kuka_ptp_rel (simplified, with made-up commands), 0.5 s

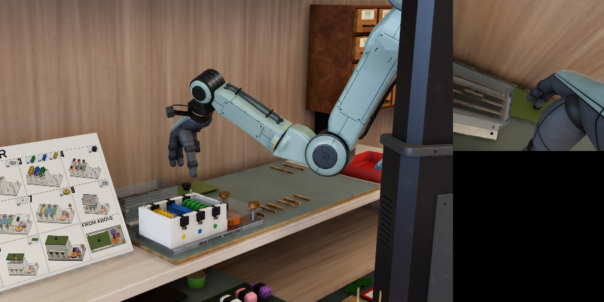R joints -55 18 101 -23 -90 34, 467 438 143, -1 -2 -100, 97 24 -1, 106, tips 20 -7 149, 31 119 150, 8 118 150, -14 48 79. Torso joints 701. Base. Camera -1117 628 579, 95 -18 -24, -19 -98 1

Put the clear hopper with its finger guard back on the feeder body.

PTP_REL {A1 -2.24, A2 9.16, A3 -16.19, A4 7.29, A5 10.97, A6 -10.42}
GRIP(114.8)
SET_thumb({thumb_x 0.5, thumb_y -1.8, thumb_z 0.0})
SET_index({index_x 0.1, index_y 4.9, index_z 0.2})
SET_middle({middle_x 0.0, middle_y 1.3, middle_z 0.0})
